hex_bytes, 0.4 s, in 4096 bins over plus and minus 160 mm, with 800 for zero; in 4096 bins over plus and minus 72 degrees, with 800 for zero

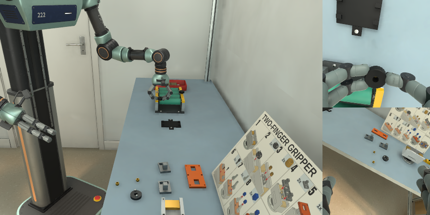R -334 403 687, 83 56 7, 35 -41 -84, 126, tips 0 -75 146, 12 74 147, -12 74 147. L 10 510 1249, 1 100 0, -99 1 -13, 21, tips 0 20 129, 12 -18 131, -12 -18 130. Base. Camera 1406, 1 41 91, 100 -3 0

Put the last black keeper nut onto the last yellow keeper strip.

80080080080080080000080080080080080080080080080055E7D476D804802385F42800800800800800800800800800800800800
